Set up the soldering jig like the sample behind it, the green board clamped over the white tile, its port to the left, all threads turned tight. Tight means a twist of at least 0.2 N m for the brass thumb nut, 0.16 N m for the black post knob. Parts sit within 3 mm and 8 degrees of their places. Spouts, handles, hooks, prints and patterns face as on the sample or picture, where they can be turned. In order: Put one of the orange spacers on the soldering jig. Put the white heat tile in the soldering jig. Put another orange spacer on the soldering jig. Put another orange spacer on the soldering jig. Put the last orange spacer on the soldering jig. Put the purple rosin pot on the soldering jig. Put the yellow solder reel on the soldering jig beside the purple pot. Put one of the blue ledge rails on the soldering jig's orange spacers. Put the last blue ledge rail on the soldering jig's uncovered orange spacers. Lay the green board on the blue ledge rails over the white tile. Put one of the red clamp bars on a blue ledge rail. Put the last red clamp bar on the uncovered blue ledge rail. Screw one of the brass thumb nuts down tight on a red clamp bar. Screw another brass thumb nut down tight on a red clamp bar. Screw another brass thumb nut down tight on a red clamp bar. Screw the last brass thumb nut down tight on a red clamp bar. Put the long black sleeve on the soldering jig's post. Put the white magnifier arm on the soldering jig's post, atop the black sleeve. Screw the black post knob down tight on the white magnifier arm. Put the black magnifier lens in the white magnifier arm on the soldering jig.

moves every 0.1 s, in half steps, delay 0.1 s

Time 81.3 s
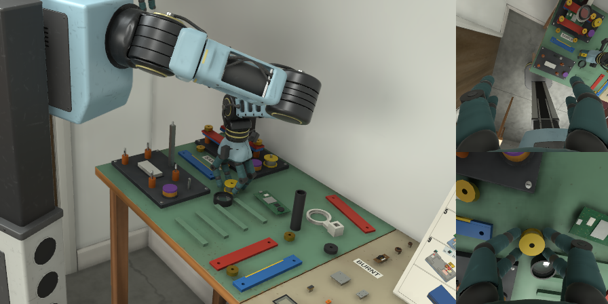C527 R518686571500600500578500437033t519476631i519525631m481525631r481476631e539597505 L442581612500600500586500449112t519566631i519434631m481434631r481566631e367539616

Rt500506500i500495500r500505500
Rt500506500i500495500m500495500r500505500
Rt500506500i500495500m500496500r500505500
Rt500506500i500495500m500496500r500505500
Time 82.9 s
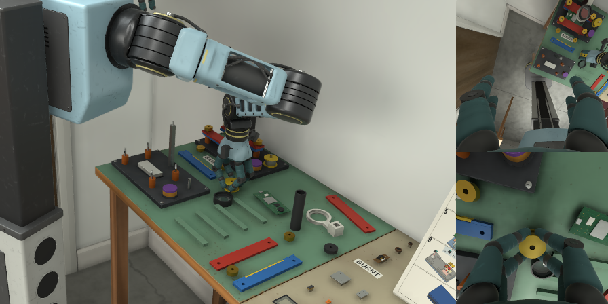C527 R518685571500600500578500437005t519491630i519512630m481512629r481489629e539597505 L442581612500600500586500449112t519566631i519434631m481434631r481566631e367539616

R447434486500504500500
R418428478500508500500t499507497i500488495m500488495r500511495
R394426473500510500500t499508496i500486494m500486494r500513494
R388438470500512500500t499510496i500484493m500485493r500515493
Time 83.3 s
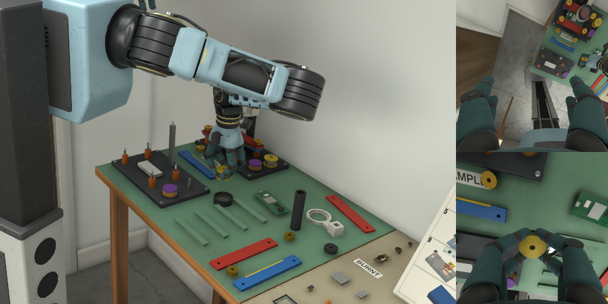C527 R510675569500600500576500435005t519491630i519512630m481512629r481489629e540595503 L442581612500600500586500449112t519566631i519434631m481434631r481566631e367539616

R393454471497510500500
R412482476497508500500i500485493r500514494
R432508482499506502500
R459528488
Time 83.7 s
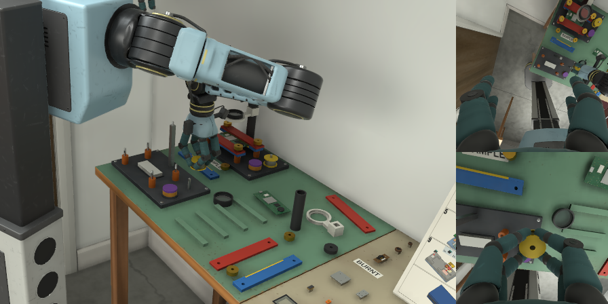C527 R494668565500600500572500431004t519491629i519511630m481512629r481490629e540595506 L442581612500600500586500449112t519566631i519434631m481434631r481566631e367539616

R479534494
R492526497
R497514498
hold
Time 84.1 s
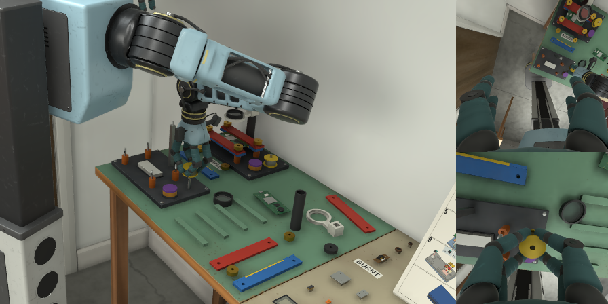C527 R490673564500600500571500430004t519491629i519511630m481512629r481490629e539598508 L442581612500600500586500449112t519566631i519434631m481434631r481566631e367539616

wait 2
R497504500
R497508500
R497512500
R498514499
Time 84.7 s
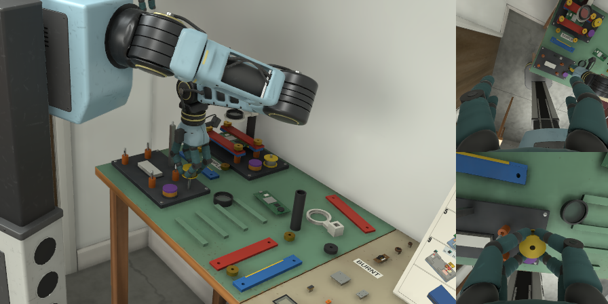C527 R490674564500600500572500430004t519491629i519511630m481512629r481490629e538599508 L442581612500600500586500449112t519566631i519434631m481434631r481566631e367539616

R498516499
R500518497
R500520497
R498524499
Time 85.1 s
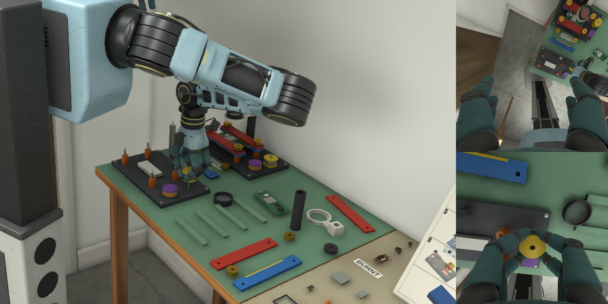C527 R490676564500600500572500430004t519491629i519511630m481512629r481490629e538600508 L442581612500600500586500449112t519566631i519434631m481434631r481566631e367539616

R498526499e495506509
R498528499
R498524499
R498518499
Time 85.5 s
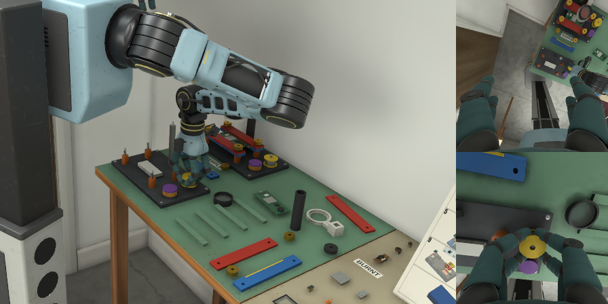C527 R490681564500600500572500430004t519491629i519511630m481512629r481490629e537601509 L442581612500600500586500449112t519566631i519434631m481434631r481566631e367539616

R498514499
R498512499
hold
hold
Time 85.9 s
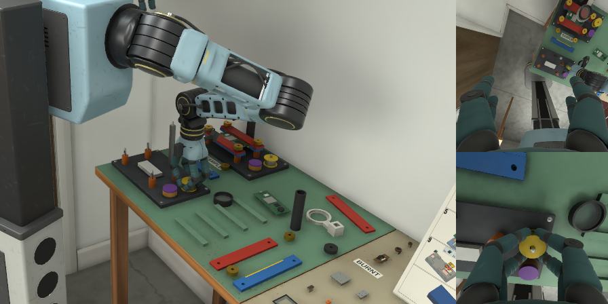C527 R490683564500600500572500430004t519491629i519511630m481512629r481490629e537602509 L442581612500600500586500449112t519566631i519434631m481434631r481566631e367539616

hold
Rt499506498i500488495m500488495r500510496
Rt500502500i500496499m500496499r500504499
Rt500499500i500501500m500501500r500499500
Rt500497500i500503500m500503500r500497500
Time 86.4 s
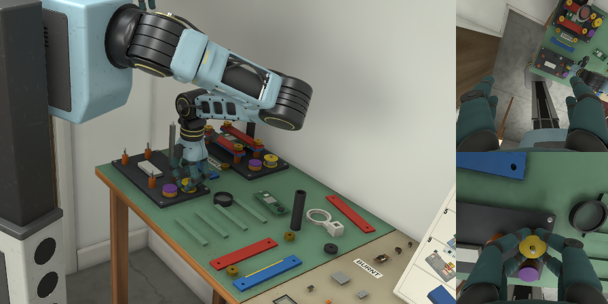C527 R490684564500600500572500430005t519491630i519512630m481513630r481489630e537602509 L442581612500600500586500449112t519566631i519434631m481434631r481566631e367539616

Rt500495500i500505500m500505500r500495500
Rt499486500i500513500m500512500r500488500
Rt499484501i500514501m500515501r500486501
Rt499489501i500509501m500510501r500491501
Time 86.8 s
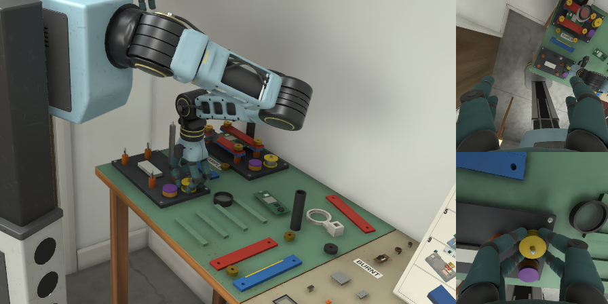C527 R490684564500600500572500430022t519482630i519519630m481520630r481481630e537602509 L442581612500600500586500449112t519566631i519434631m481434631r481566631e367539616

Rt500497501i500503501m500502501r500497501
hold
Ri500499500
Ri500499500
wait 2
R500482497
R500466500500498500500t500505500i500495500m500495500r500505500
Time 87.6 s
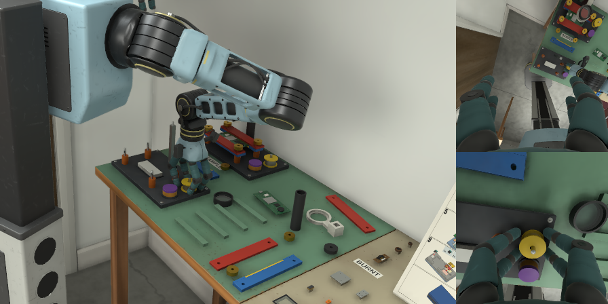C527 R490684564500600500572500430033t519476631i519525631m481525631r481476631e537602509 L442581612500600500586500449112t519566631i519434631m481434631r481566631e367539616

R504452508500490500500
R510448520498476499500t500505500r500505500
R525452540500456500500t500501500i500499500m500499500r500502500
R540462559500438500500t500505498i500493498m500493498r500507498
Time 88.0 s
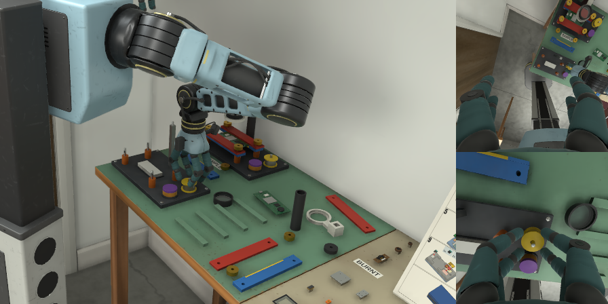C527 R491678565500600500575500433024t519480631i519521631m481521631r481480631e538600509 L442581612500600500586500449112t519566631i519434631m481434631r481566631e367539616

R550474572500424500500t500501500i500498500m500498500r500501500
R552484579500416500500t500505498i500494498m500493498r500507498
R548492581500412500500t500508498i500488496m500488496r500512496
R538498584501410498500t500499501i500501501m500501501r500499501
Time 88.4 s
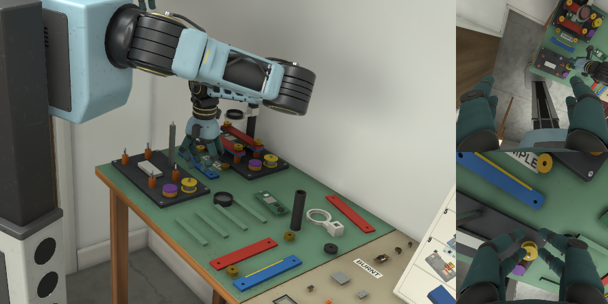C527 R498673576500600499594500465018t519483630i519517630m481517630r481483630e538596514 L442581612500600500586500449112t519566631i519434631m481434631r481566631e367539616

R523502587501408498500
R506506589501408498500
R484514584501414498500
R466520578503422500500t500499500r500498500
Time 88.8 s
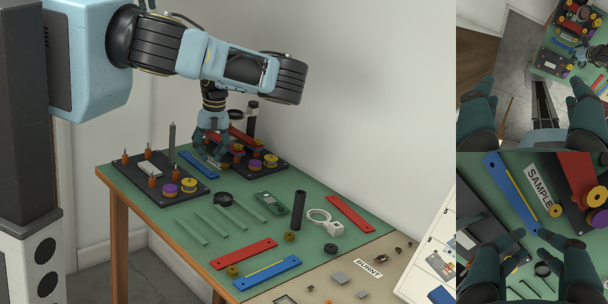C527 R502674589500600499599500514018t519483631i519516631m481516631r481484631e535595524 L442581612500600500586500449112t519566631i519434631m481434631r481566631e367539616

R454526561503434500500
R452530544502448501500
R466532524500466500500
R480530512501480498500
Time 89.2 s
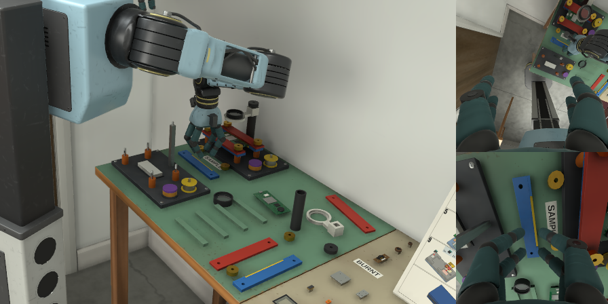C527 R497677600500600499586500550020t519482631i519518631m481518631r481482631e528597535 L442581612500600500586500449112t519566631i519434631m481434631r481566631e367539616

R492522504
hold
hold
R498500496502500501500
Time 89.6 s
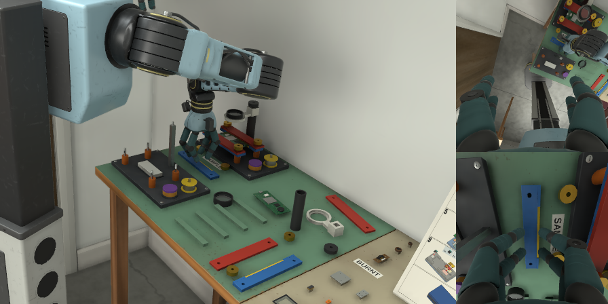C527 R494682602501600499582500558020t519482631i519518631m481518631r481482631e525599538 L442581612500600500586500449112t519566631i519434631m481434631r481566631e367539616

hold
hold
R498506499
R498512499
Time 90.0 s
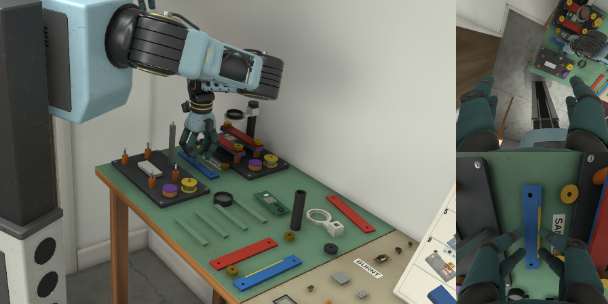C527 R494682602500600500582500558020t519482631i519518631m481518631r481482631e525599537 L442581612500600500586500449112t519566631i519434631m481434631r481566631e367539616

R498518499
R500518497
R501518498
R501516498
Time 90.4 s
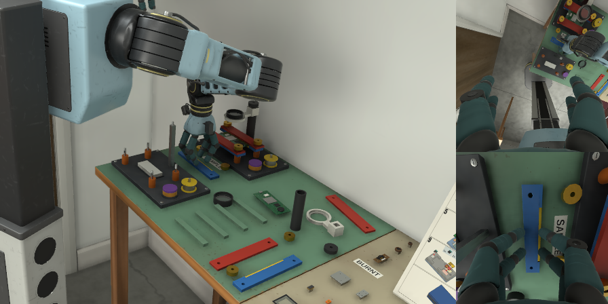C527 R494684602500600500582500558020t519482631i519518631m481518631r481482631e524601537 L442581612500600500586500449112t519566631i519434631m481434631r481566631e367539616

R498512499
R498508499
hold
hold
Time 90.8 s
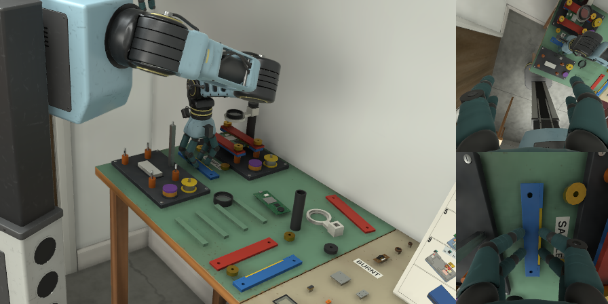C527 R494686602500600500582500558020t519482631i519518631m481518631r481483631e524601538 L442581612500600500586500449112t519566631i519434631m481434631r481566631e367539616

Rr500499501
Ri500495500m500495500
hold
Ri500495500m500495500
R500504497i500495500m500494500r500499500
Ri500495500m500495500
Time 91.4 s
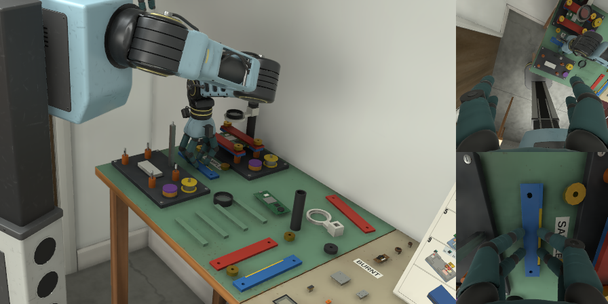C527 R494686602500600500582500558016t519482631i519514631m481514631r481482631e524601538 L442581612500600500586500449112t519566631i519434631m481434631r481566631e367539616

Rt500503499i500496498m500496498r500504499
Rt500506498i500492496m500492496r500510497
Ri500492496m500492496
hold
Rt500504499i500491497m500491497
Rt500504499i500490496m500490496r500508497
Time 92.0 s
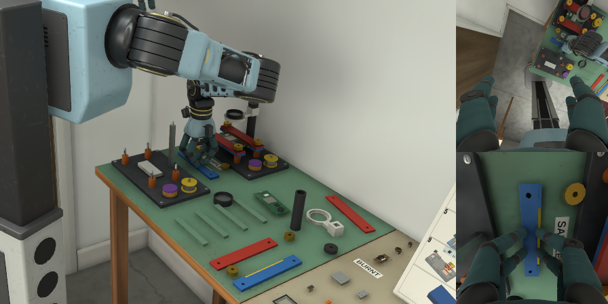C527 R494686602500600500582500558012t519485630i519513631m481513631r481485630e524601538 L442581612500600500586500449112t519566631i519434631m481434631r481566631e367539616

Rt500505498i500488495m500488495r500510496
hold
R500502497t500507498i500486494m500486494r500512496
R500484497t500508497i500485493m500484493r500514495
R500462497t500509497i500483492m500483492r500515494
R500426497
R498398499t500511496i500481491m500481491r500518492
R497372498
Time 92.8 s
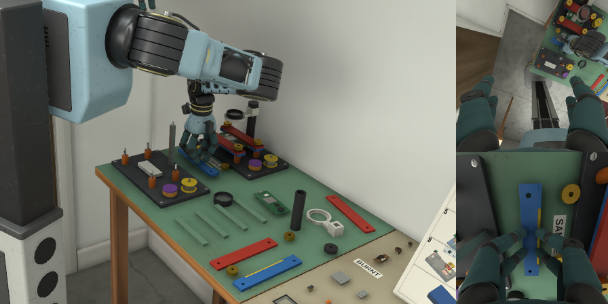C527 R494682602500600500582500558012t519485630i519513631m481512631r481485630e525599537 L442581612500600500586500449112t519566631i519434631m481434631r481566631e367539616

R495356496t500508497i500487494m500486493r500514494
R487352490t500508497i500487494m500486493r500515494
R478370485t500498503i500504505m500503504r500497504
R480414487t500499503i500503504r500498503
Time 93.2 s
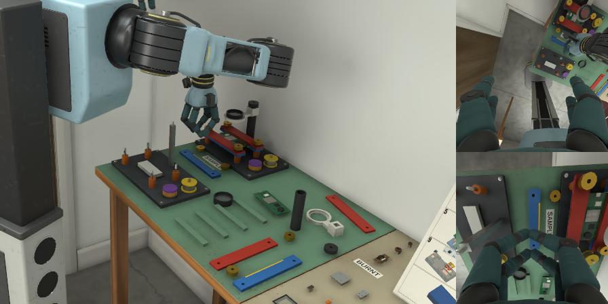C527 R494661602500600501582499558000t519491628i519502627m481504627r481493628e530590535 L442581612500600500586500449112t519566631i519434631m481434631r481566631e367539616

Rt500500502i500502503m500501503r500500502
R494484495t500503501m500498501r500503501
Rt500505500r500504500
Rt500505500r500505500
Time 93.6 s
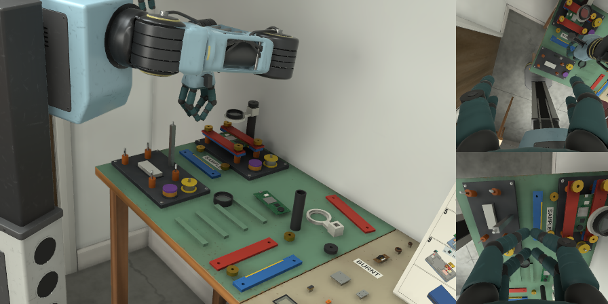C527 R491650600500600500582500558000t519490631i519505631m481506631r481491631e531586535 L442581612500600500586500449112t519566631i519434631m481434631r481566631e367539616

Rt500504498i500495498m500494497r500506497
R501500498t500501498i500496498m500496498r500504498
R504504501t500496499i500503499m500502499r500498499
R506526505t500492500i500510500m500510500r500491500
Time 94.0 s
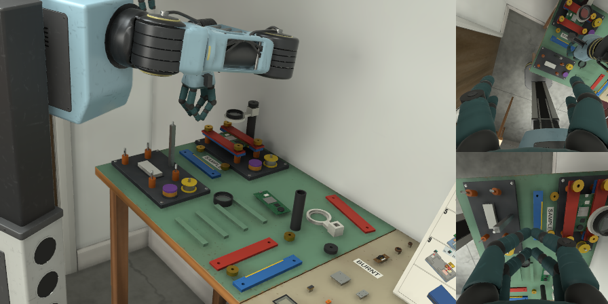C527 R491650600500600500582500558000t519492631i519505631m481506631r481493631e531586535 L442581612500600500586500449112t519566631i519434631m481434631r481566631e367539616

R509560507t500491501i500513501m500512500r500490500
R511594509
R514618508500498500500t500496500i500506500r500495500
R514624508
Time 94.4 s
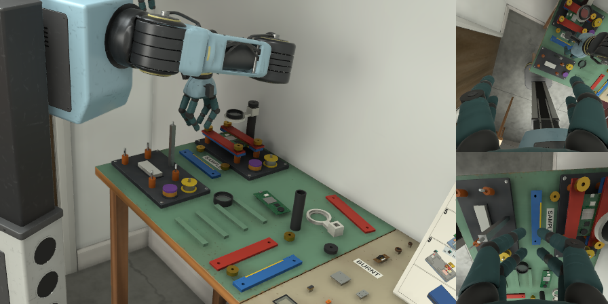C527 R493660602500600499582500558018t519483631i519517631m481516631r481484631e530589536 L442581612500600500586500449112t519566631i519434631m481434631r481566631e367539616

R512614507
R509594505
R506572502
R503548500
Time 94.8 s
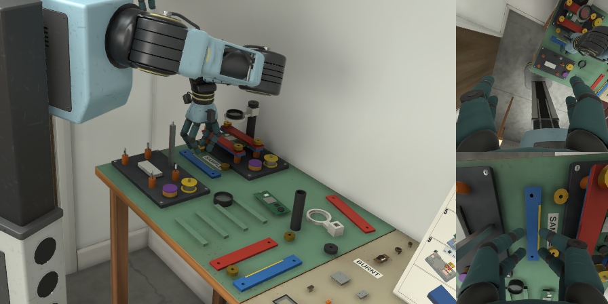C527 R495677603500600499581501558020t519482631i519518631m481518631r481482631e526597538 L442581612500600500586500449112t519566631i519434631m481434631r481566631e367539616

hold
hold
hold
hold
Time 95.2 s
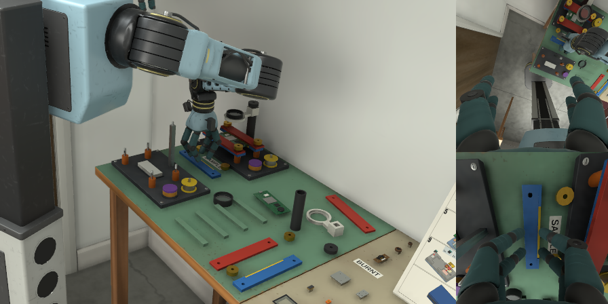C527 R495682603500600500581500558020t519482631i519518631m481518631r481482631e524600538 L442581612500600500586500449112t519566631i519434631m481434631r481566631e367539616

hold
R498504499
R498510499
R498518499
R501520498
R501520498
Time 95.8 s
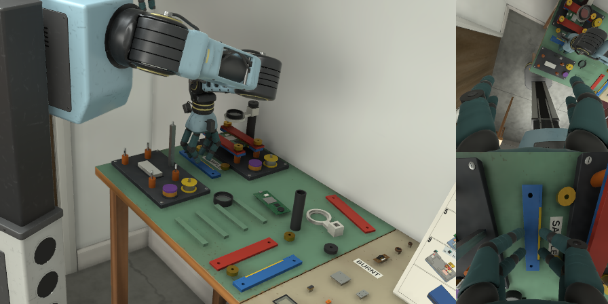C527 R495683604500600500581500558020t519482631i519518631m481518631r481482631e524600538 L442581612500600500586500449112t519566631i519434631m481434631r481566631e367539616

R501516498
R500512497
R500508497
hold
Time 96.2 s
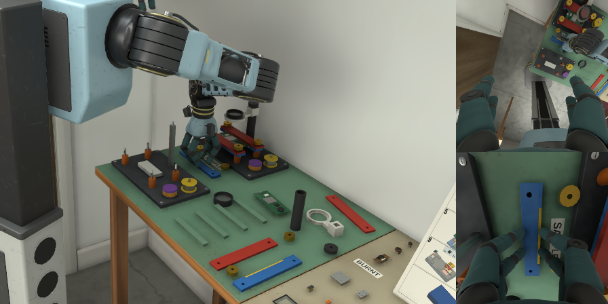C527 R495686604500600500581500558020t519482631i519518631m481518631r481482631e523602538 L442581612500600500586500449112t519566631i519434631m481434631r481566631e367539616

hold
hold
Ri500495500m500494500r500504500
hold
hold
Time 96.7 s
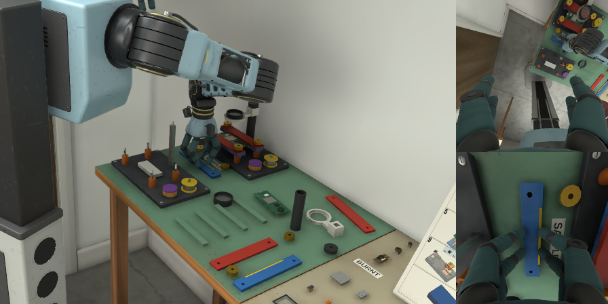C527 R495686604500600500581500558019t519482631i519517631m481517631r481483631e523602538 L442581612500600500586500449112t519566631i519434631m481434631r481566631e367539616

Ri500495500m500494499r500505500
Ri500499500m500499500
Rm500498499r500502499
Rt500505498i500492496m500490496r500509496
hold
Ri500492497
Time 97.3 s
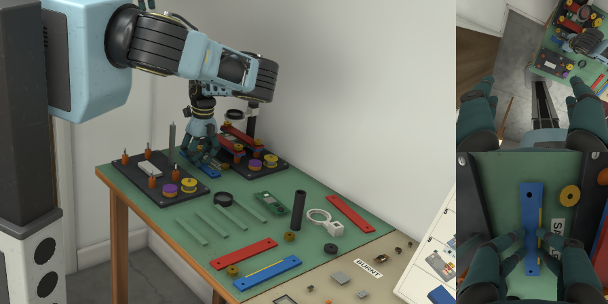C527 R495686604500600500581500558014t519483630i519513631m481513631r481485630e523602539 L442581612500600500586500449112t519566631i519434631m481434631r481566631e367539616

Rt500504499i500491497m500490496r500508498
Rt500504499i500490496m500489495r500510497
Rt500505499i500489496m500487495r500511497
Ri500487495m500486494r500513496
Rt500506498i500486494m500485493r500514495
Rt500507498i500485494m500483493r500515495
R497494498t500508497i500484493m500482492r500516493
R498474496t500509497i500482492m500481491r500517493
R497442498t500510496i500481491m500480490r500519492
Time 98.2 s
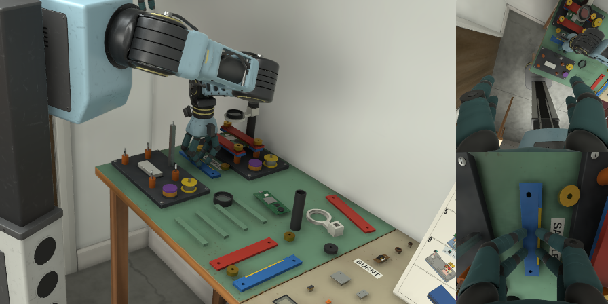C527 R495686604500600500581500558012t519485630i519513631m481513631r481485630e523602538 L442581612500600500586500449112t519566631i519434631m481434631r481566631e367539616

R497404498i500480491m500479490r500520491
R494374495t500509496i500484492m500482491r500518492
R489352491500498500500t500508497i500488494m500484492r500516492
R481342485t500498503i500505504m500503503r500498503
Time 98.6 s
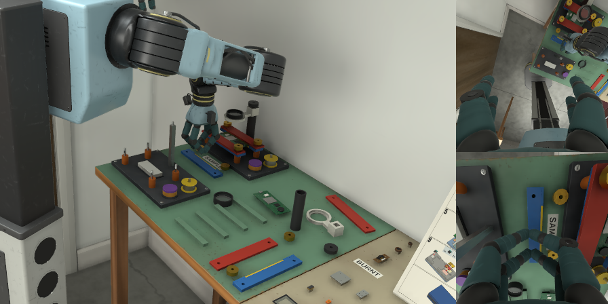C527 R495674603500600500581500558000t519491628i519502626m481504628r481493628e527596537 L442581612500600500586500449112t519566631i519434631m481434631r481566631e367539616

R481374485i500504504m500502503r500499503
R484422488t500499503i500503504m500500503
Rt500502501i500499502m500498501r500503501
Rt500504500r500504500
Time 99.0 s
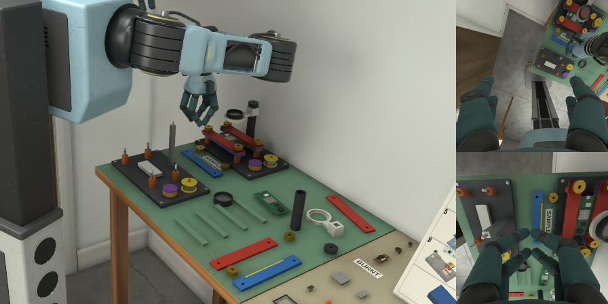C527 R492654602500600501581500559001t519489631i519506630m481507631r481491631e530588536 L442581612500600500586500449112t519566631i519434631m481434631r481566631e367539616

Rt500505500
Rt500505500i500499500
Rt500502500i500498499m500497499r500503499
R501502498t500499499i500500499m500500499r500500499
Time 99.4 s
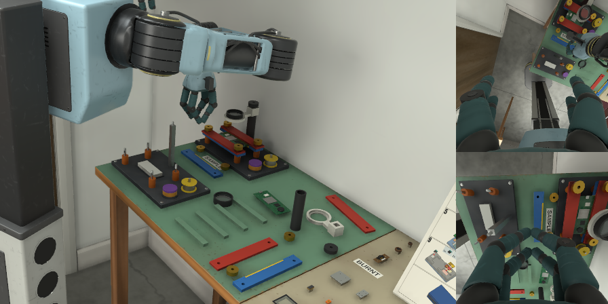C527 R492652602500600500581500559000t519492632i519506632m481506632r481493632e530587536 L442581612500600500586500449112t519566631i519434631m481434631r481566631e367539616

R504510501t500495499i500505499m500505499r500496499
R509538505t500493499i500508499m500508499r500493499
R511570506i500508500
R513600506m500505500r500495500
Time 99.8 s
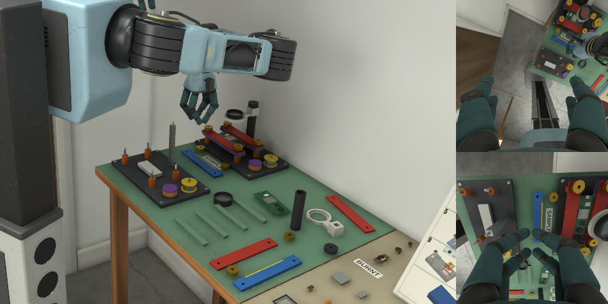C527 R493654602500600500581500559004t519489631i519509631m481510631r481490631e530588536 L442581612500600500586500449112t519566631i519434631m481434631r481566631e367539616

R513616506
R513612506
R510598503
R509576502
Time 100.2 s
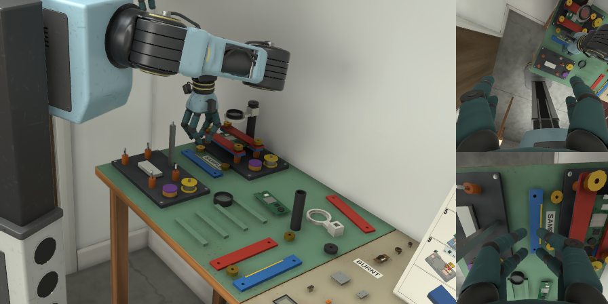C527 R495671603500600499581501559013t519485631i519514631m481514631r481485631e527595537 L442581612500600500586500449112t519566631i519434631m481434631r481566631e367539616

R503554500
R501532498
hold
hold
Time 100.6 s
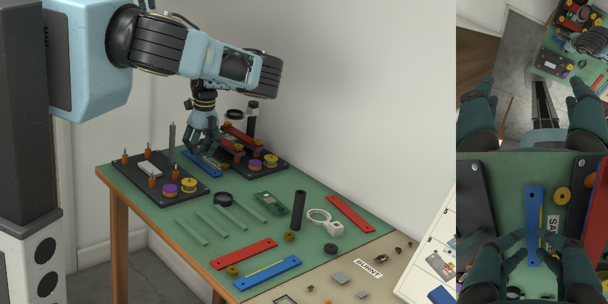C527 R496681604500600499581500559013t519485631i519514631m481514631r481485631e525599538 L442581612500600500586500449112t519566631i519434631m481434631r481566631e367539616

hold
hold
R498506499
R500512500
R500518500
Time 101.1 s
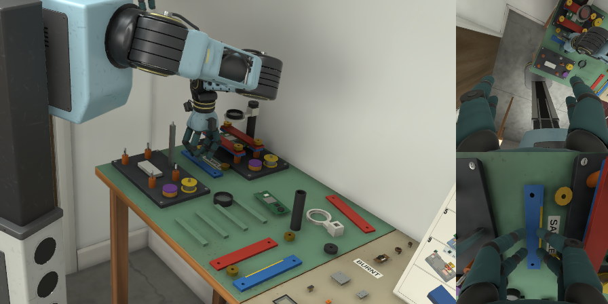C527 R496682604500600500581500559013t519485631i519514631m481514631r481485631e524600538 L442581612500600500586500449112t519566631i519434631m481434631r481566631e367539616

R501520498
R500518497
R500516497
R500512497
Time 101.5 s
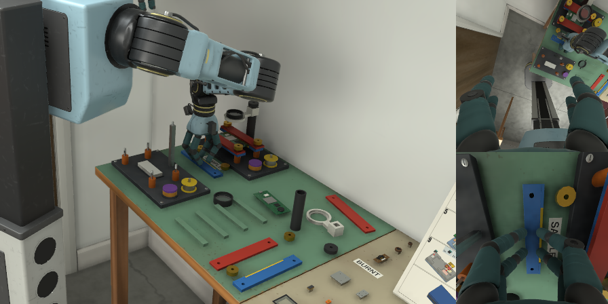C527 R496685604500600500581500559013t519485631i519514631m481514631r481485631e523601538 L442581612500600500586500449112t519566631i519434631m481434631r481566631e367539616

R500508497
hold
hold
Rt500504500i500496500m500496500r500505500
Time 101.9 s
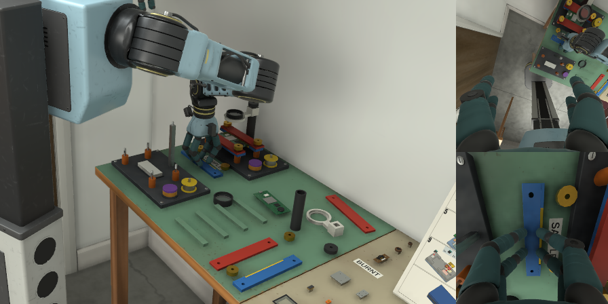C527 R496686604500600500581500559013t519485631i519514631m481514631r481485631e523602538 L442581612500600500586500449112t519566631i519434631m481434631r481566631e367539616

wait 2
Rt500504500i500496500m500496500r500506499
Rt500499500i500501500m500501500r500505500
Rt500503499i500495498m500495498r500505498
Rt500509496i500486494m500486494r500514494
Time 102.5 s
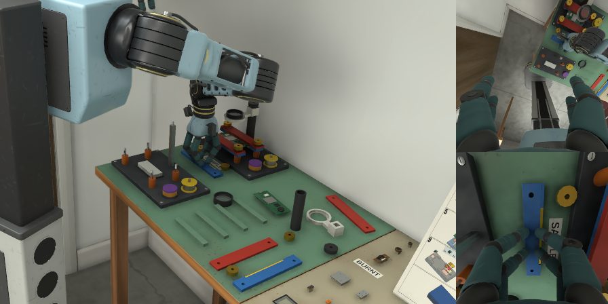C527 R496686604500600500581500559008t519489631i519513631m481513631r481489631e523602538 L442581612500600500586500449112t519566631i519434631m481434631r481566631e367539616

Rt500514493i500477489m500478489r500522488
R500508497t500515493i500476488m500476488r500524487
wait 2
R500488497
R500464497
R497424498
R495388496
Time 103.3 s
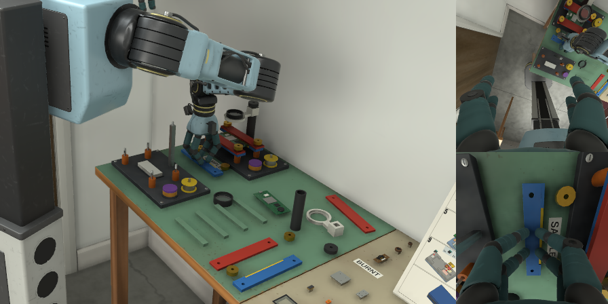C527 R496683604500600500581500559008t519489631i519512631m481512631r481489631e524601538 L442581612500600500586500449112t519566631i519434631m481434631r481566631e367539616

R489358491
R484342488
R474336482
R461342475
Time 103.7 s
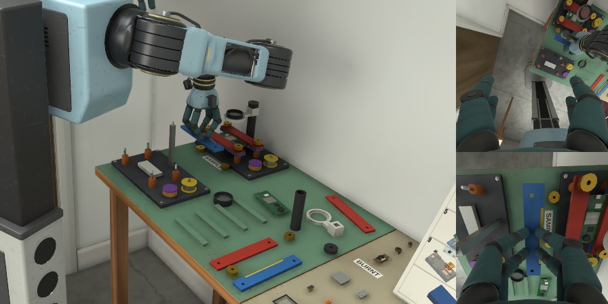C527 R494662603500600501581500559008t519489631i519512631m481512631r481489631e529593536 L442581612500600500586500449112t519566631i519434631m481434631r481566631e367539616

R443366463
R426396452498498499500
R406444438
R391486429
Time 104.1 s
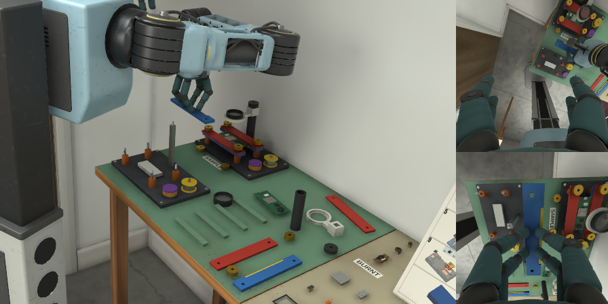C527 R486642598500600501581499559008t519489631i519512631m481512631r481489631e531584536 L442581612500600500586500449112t519566631i519434631m481434631r481566631e367539616

R380532423499498502500
R378566422
R386588428
R400600436
